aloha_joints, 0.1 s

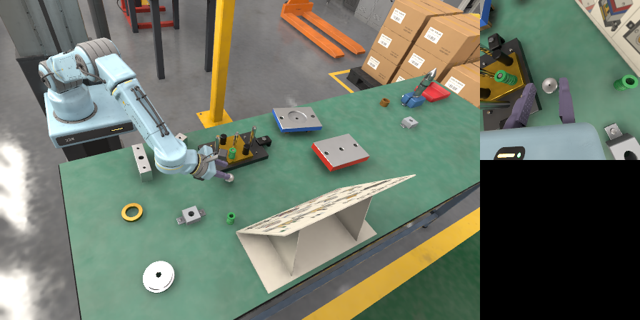R joints -22 53 -2 70 -90 -52 -91, 701 383 86, 23 81 -54, 96 -28 -1, 39. Torso joints 428. Camera 1157 94 765, -54 39 -74, 46 88 13
[-0.381, 0.920, -0.032, 1.229, -1.567, -0.912, -1.595, 0.54, 0.428]

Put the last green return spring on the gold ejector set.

[-0.399, 0.903, -0.066, 1.268, -1.514, -0.763, -1.627, 0.51, 0.428]
